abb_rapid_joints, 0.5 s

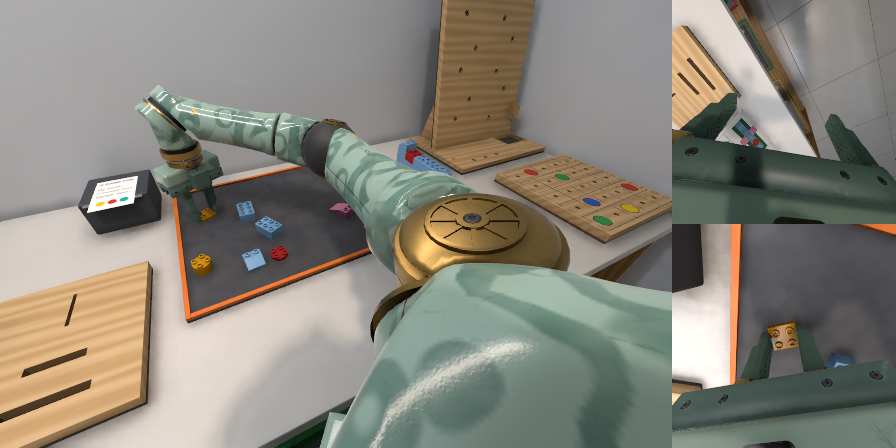R joints 98 57 -67 70 -143 122 -11, 627 -468 19, 0 -1 -100, -36 -93 1, 31. L joints 151 29 -100 98 163 -116 106, 511 110 236, 1 0 -100, 0 100 0, 110. Torso joints 112. Base. Head -73 39. Camera 207 -82 389, 23 -74 -64, -96 -29 0
T_ROB_R: MoveAbsJ [98.1,57.3,-67.0,69.8,-143.2,121.7,-10.8], vmax, fine, tool0;
T_ROB_R: g_MoveTo 30.9;
T_ROB_L: MoveAbsJ [150.8,28.6,-100.2,97.9,163.3,-115.9,106.3], vmax, fine, tool0;
T_ROB_L: g_MoveTo 110.0;
Set_torso [111.9];
Set_base [0.0,0.0,0.0];
Set_head [-72.9,39.4];

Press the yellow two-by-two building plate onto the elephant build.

T_ROB_R: MoveAbsJ [105.5,66.4,-69.3,77.8,-143.9,130.9,-13.0], vmax, fine, tool0;
T_ROB_R: g_MoveTo 21.2;
Set_base [-0.2,0.0,0.0];
